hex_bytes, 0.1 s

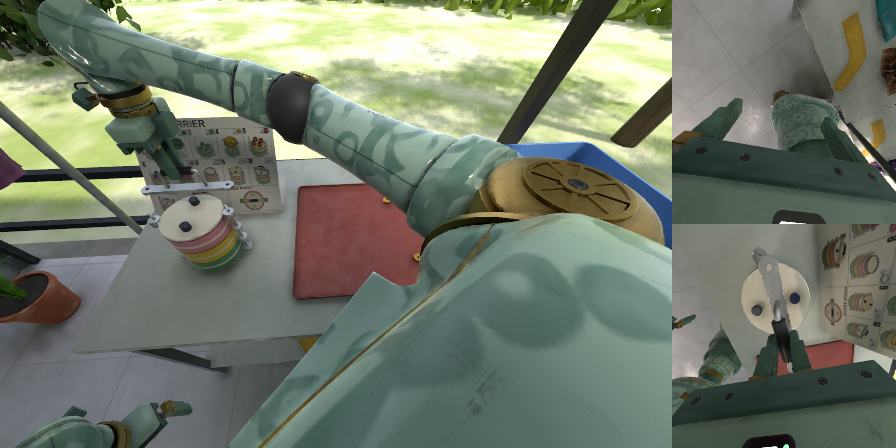R -332 295 378, 0 100 -1, -7 1 100, 17. L -356 616 -58, 0 100 0, 65 0 76, 110. Base. Head -50 52. Camera 1385, 0 78 62, 100 0 0

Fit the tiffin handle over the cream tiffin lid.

84F8078568007FE7BEED0800800800800800800000800800800800800
